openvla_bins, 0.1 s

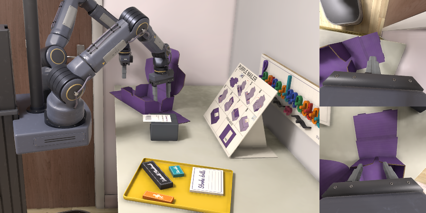R 10 -46 1805, 3 92 39, -83 24 -50, 61. L -193 -165 2061, -4 94 35, -20 -35 92, 0. Base. Camera 1518, 4 -94 -35

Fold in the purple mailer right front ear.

128 128 128 128 128 128 143 123 132 143 128 116 123 0 128 128 128
